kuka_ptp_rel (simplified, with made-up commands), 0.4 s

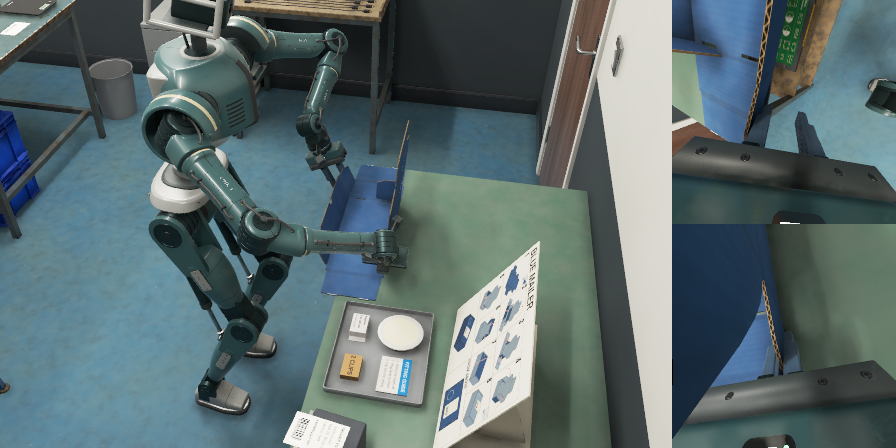R joints 61 35 -79 61 107 -64 -78, 541 -160 818, -4 56 -82, 100 4 -2, 2. L joints 71 47 -117 131 25 -74 14, 346 167 819, 43 1 -90, -90 -2 -43, 34. Torso joints 424. Base. Camera 710 -1486 2080, -17 74 -65, 98 22 -1

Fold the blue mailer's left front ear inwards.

R: PTP_REL {A1 1.13, A2 0.29, A3 -2.03, A4 0.27, A5 1.58, A6 0.75, A7 -0.09}
R: GRIP(0.0)
L: PTP_REL {A1 4.49, A2 -4.11, A3 3.39, A4 -5.11, A5 12.28, A6 1.95, A7 -4.58}
L: GRIP(62.2)
SET_torso({t1 -1.6})
